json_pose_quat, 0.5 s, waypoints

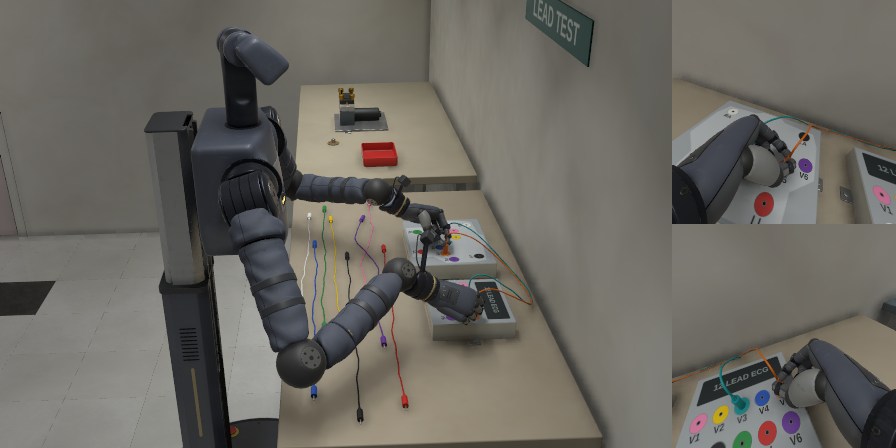R 544 -144 78, 43 58 -69, 81 -59 1, 0, tips 19 39 124, 17 56 124, 6 44 69, -10 42 61, -21 40 55. L 535 181 78, 41 -59 -69, -83 -56 -2, 0, tips 18 -37 123, 17 -54 125, 6 -44 68, -10 -41 61, -21 -40 55. Base. Camera 197 -1634 1008, 3 90 -43, 100 -4 -2
{"right": {"position": [0.544, -0.144, 0.078], "rotation": [0.172, -0.818, -0.420, -0.353], "gripper": 0.000, "thumb": [0.019, 0.039, 0.124], "index": [0.017, 0.056, 0.124], "middle": [0.006, 0.044, 0.069], "ring": [-0.010, 0.042, 0.061], "little": [-0.021, 0.040, 0.055]}, "left": {"position": [0.535, 0.181, 0.078], "rotation": [0.177, 0.809, -0.436, 0.351], "gripper": 0.000, "thumb": [0.018, -0.037, 0.123], "index": [0.017, -0.054, 0.125], "middle": [0.006, -0.044, 0.068], "ring": [-0.010, -0.041, 0.061], "little": [-0.021, -0.040, 0.055]}, "base": [0.000, 0.000, 0.000]}

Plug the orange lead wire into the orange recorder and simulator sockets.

{"right": {"position": [0.545, -0.144, 0.081], "rotation": [0.175, -0.823, -0.416, -0.345], "thumb": [0.015, 0.040, 0.123], "index": [0.016, 0.055, 0.124], "middle": [0.006, 0.044, 0.071], "ring": [-0.010, 0.041, 0.062], "little": [-0.021, 0.040, 0.056]}, "left": {"position": [0.535, 0.181, 0.082], "rotation": [0.181, 0.814, -0.434, 0.341], "thumb": [0.015, -0.039, 0.123], "index": [0.016, -0.053, 0.125], "middle": [0.006, -0.044, 0.070], "ring": [-0.010, -0.040, 0.063]}, "base": [0.001, 0.000, 0.000]}
